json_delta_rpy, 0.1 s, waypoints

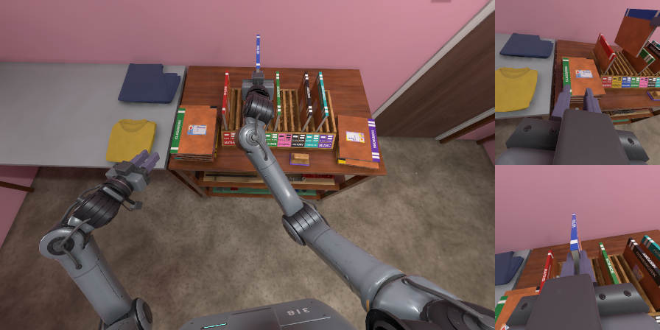R 714 -114 324, 93 -17 -32, -17 -99 3, 12. L 495 273 255, 83 -34 -44, -37 -93 1, 28. Base. Camera 215 -8 789, 36 -5 -93, -14 -99 0

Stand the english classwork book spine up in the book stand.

{"right": {"position": {"x": 5.0, "y": 5.3, "z": -27.8}, "rotation": {"roll": -1.2, "pitch": -1.0, "yaw": 0.1}, "grip": 0.00}, "left": {"position": {"x": 0.0, "y": 0.2, "z": -0.4}}, "base": {"forward": 0.0, "left": 0.2, "turn_left": 0.0}}
